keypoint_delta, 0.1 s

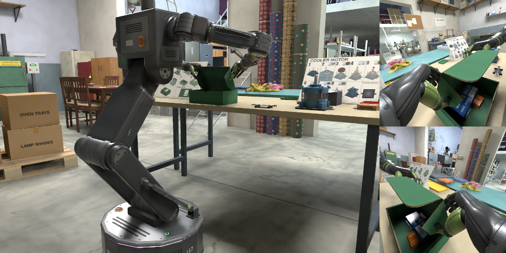R 238 28 1757, -48 77 42, 18 -38 91, 43, tips 14 18 124, 21 76 125, 4 75 126, -13 76 122, -28 78 109. L 76 28 1891, 50 77 -40, -86 38 -35, 43, tips 14 -17 124, 21 -76 126, 4 -75 125, -12 -76 122, -28 -78 110. Base. Camera 968, 0 18 98, 100 1 0

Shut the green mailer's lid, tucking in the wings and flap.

R498504498501498504498501496t500501500i500499500m500501500r500500500l500500500 L499504497503499502496501498t500499500i500504499m499500500r500500500l500500500 B500500500
